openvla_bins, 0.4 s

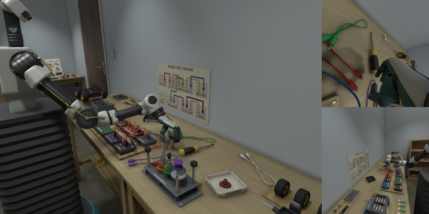R 50 177 1032, -4 100 -7, 99 3 -17, 8, tips 18 30 106, 18 63 108, 6 43 74, -10 40 66, -22 39 59. Base. Camera 533, -3 -95 -31

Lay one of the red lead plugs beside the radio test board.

137 143 168 129 127 125 22 128 128 128 128 128 128 128 128 128 128 128 128 128 128 128 128 128 128
